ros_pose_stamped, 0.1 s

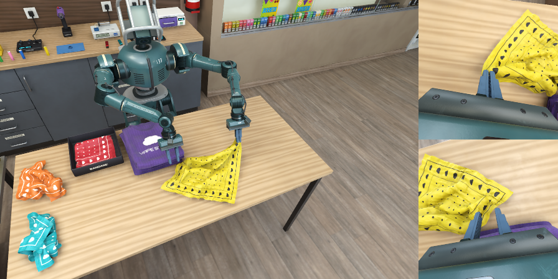R 628 -48 127, 41 -1 -91, -1 -100 1, 31. L 653 303 154, 36 -2 -93, -15 -99 -4, 2. Base. Camera 1398 -287 1102, -61 34 -72, 43 90 6
right_pose: {position: {x: 0.6277, y: -0.0485, z: 0.1269}, orientation: {x: 0.978, y: -0.002, z: 0.208, w: 0.006}}
right_gripper: {position: 0.0306}
left_pose: {position: {x: 0.6533, y: 0.3034, z: 0.1542}, orientation: {x: -0.979, y: 0.080, z: -0.185, w: 0.005}}
left_gripper: {position: 0.0021}
base: {forward: 0.0000, left: 0.0000, turn_left: 0.000}

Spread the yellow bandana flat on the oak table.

right_pose: {position: {x: 0.6276, y: -0.0484, z: 0.1269}, orientation: {x: 0.978, y: -0.002, z: 0.208, w: 0.006}}
left_pose: {position: {x: 0.6458, y: 0.3291, z: 0.1545}, orientation: {x: -0.982, y: 0.070, z: -0.174, w: 0.003}}
left_gripper: {position: 0.0000}
base: {forward: 0.0000, left: -0.0001, turn_left: 0.000}
